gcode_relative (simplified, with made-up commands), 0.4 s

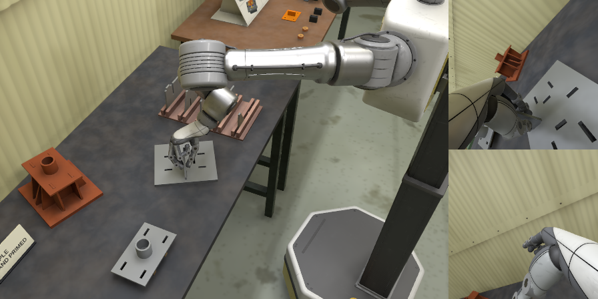R 656 -32 503, 13 88 -46, 99 -10 10, 104, tips 9 -10 133, 25 112 135, 7 113 135, -11 113 131. L 515 437 51, -17 32 -93, -71 -70 -11, 5, tips 17 -39 134, 27 -59 136, 7 -61 135, -11 -46 60. Camera -120 1122 1037, 41 -58 -71, -82 -58 0

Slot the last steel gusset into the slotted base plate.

T1 G91 G1 X0.0 Y0.1 Z0.0
T2 G91 G1 X0.6 Y-0.6 Z4.3 A0.0 B0.0 C0.0 S24.6
T2 M100 (thumb) -1.1 9.1 0.1
T2 M100 (index) -0.5 -12.7 0.0
T2 M100 (middle) 0.0 -8.4 0.0
T2 M100 (ring) 0.0 3.3 7.9
